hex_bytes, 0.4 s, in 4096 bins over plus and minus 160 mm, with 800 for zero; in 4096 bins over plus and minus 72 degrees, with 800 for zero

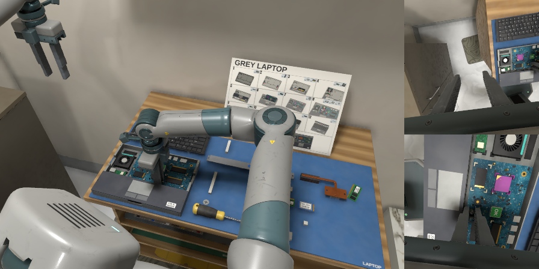R -150 845 610, 0 100 0, 28 0 96, 13. L -454 542 796, 1 100 0, 96 -1 -27, 52. Base. Camera 1696, 0 72 70, 100 0 0

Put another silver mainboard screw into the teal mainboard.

6FD7C954E800800800E658017FC80280080080098D800800800
